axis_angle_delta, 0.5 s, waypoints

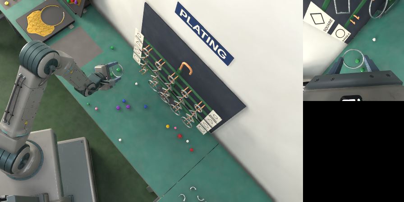R 406 -444 77, 45 -68 -58, -81 -4 -58, 66. Base. Camera -181 -359 1485, 28 -15 -95, -21 -97 9

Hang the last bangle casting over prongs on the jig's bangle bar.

position: -5.9 -6.2 1.4; rotation: -0.86 -0.49 -0.15 19.1; gripper: 5.6
base: 0.0 0.0 0.0
